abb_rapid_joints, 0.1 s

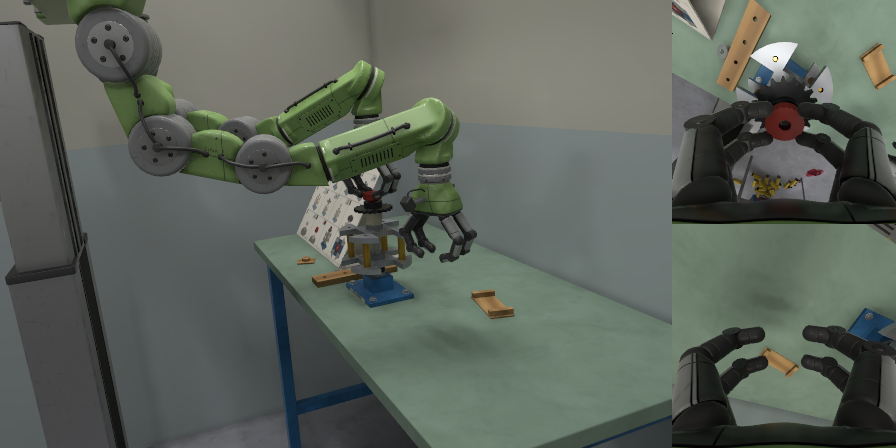R joints 14 16 46 43 133 131 4, 585 -323 151, 1 1 -100, -41 91 0, 36, tips 18 -26 130, 18 26 130, -18 27 131, -18 -26 131. L joints -30 34 27 55 66 -155 -141, 562 -75 232, 0 0 -100, 55 -84 0, 24, tips 18 21 131, 18 -19 131, -18 -20 131, -18 21 132. Torso joints 788. Base. Camera 96 -1195 485, 31 92 -25, 94 -34 -8
T_ROB_R: MoveAbsJ [14.2,15.7,45.7,43.1,132.7,131.1,3.7], vmax, fine, tool0;
T_ROB_R: g_MoveTo 36.4;
T_ROB_R: Set_thumb [18.2,-26.0,130.4];
T_ROB_R: Set_index [18.4,26.4,130.4];
T_ROB_R: Set_middle [-18.4,26.8,130.9];
T_ROB_R: Set_ring [-18.4,-26.2,130.8];
T_ROB_L: MoveAbsJ [-29.7,34.0,27.0,54.8,66.2,-155.4,-140.6], vmax, fine, tool0;
T_ROB_L: g_MoveTo 23.7;
T_ROB_L: Set_thumb [18.3,20.8,131.1];
T_ROB_L: Set_index [18.4,-18.8,131.3];
T_ROB_L: Set_middle [-18.4,-19.5,130.8];
T_ROB_L: Set_ring [-18.4,21.2,131.7];
Set_torso [787.8];
Set_base [0.0,0.0,0.0];

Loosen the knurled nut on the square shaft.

T_ROB_R: MoveAbsJ [14.2,15.7,45.8,43.1,132.7,131.2,3.7], vmax, fine, tool0;
T_ROB_R: g_MoveTo 36.1;
T_ROB_R: Set_thumb [18.2,-25.7,131.2];
T_ROB_R: Set_index [18.4,26.5,130.3];
T_ROB_R: Set_middle [-18.4,27.4,130.9];
T_ROB_R: Set_ring [-18.4,-25.8,130.6];
T_ROB_L: MoveAbsJ [-29.8,33.5,27.1,55.7,66.1,-155.4,-141.6], vmax, fine, tool0;
T_ROB_L: g_MoveTo 9.2;
T_ROB_L: Set_thumb [18.3,18.8,129.1];
T_ROB_L: Set_index [18.4,-13.8,128.3];
T_ROB_L: Set_middle [-18.4,-15.5,128.8];
T_ROB_L: Set_ring [-18.4,15.2,128.6];
